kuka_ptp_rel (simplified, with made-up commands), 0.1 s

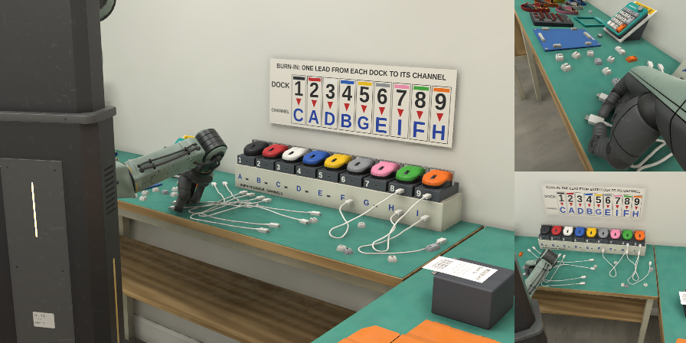R joints 45 -10 114 42 -95 -43, 396 -90 -2, -7 35 -93, 98 21 0, 0, tips 22 42 128, 24 70 130, 8 52 87, -14 49 77. Torso joints 635. Base. Camera -1298 -672 552, 95 20 -24, 21 -98 0

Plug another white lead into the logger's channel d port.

PTP_REL {A1 0.25, A2 0.25, A3 0.60, A4 0.10, A5 -0.81, A6 0.40}
GRIP(0.0)
SET_middle({middle_x 0.0, middle_y 0.1, middle_z -2.4})
SET_ring({ring_x 0.0, ring_y 0.6, ring_z -1.4})
